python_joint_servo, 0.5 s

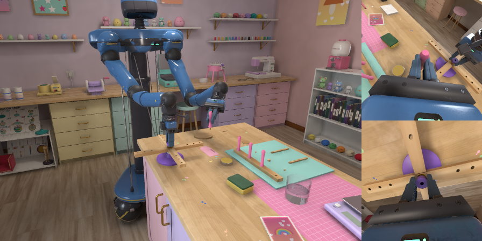R joints -17 55 47 0 -101 111, 687 -28 93, 0 0 -100, 100 -6 0, 29. L joints 8 37 82 43 -81 135, 749 162 207, 59 -59 -55, -71 -71 0, 12. Torso joints 587. Base. Camera 1737 -382 594, -88 35 -33, 37 93 -1
right.servo_j([-0.299, 0.954, 0.813, 0.004, -1.768, 1.931])
right.gripper.move(0.029)
left.servo_j([0.143, 0.651, 1.438, 0.745, -1.408, 2.359])
left.gripper.move(0.012)
torso.move(0.587)
base.move(0.000, 0.000, 0.000)

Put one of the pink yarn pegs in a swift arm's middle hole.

right.servo_j([-0.297, 0.961, 0.794, 0.002, -1.753, 2.891])
right.gripper.move(0.000)
left.servo_j([0.144, 0.652, 1.434, 0.745, -1.407, 2.358])
left.gripper.move(0.000)
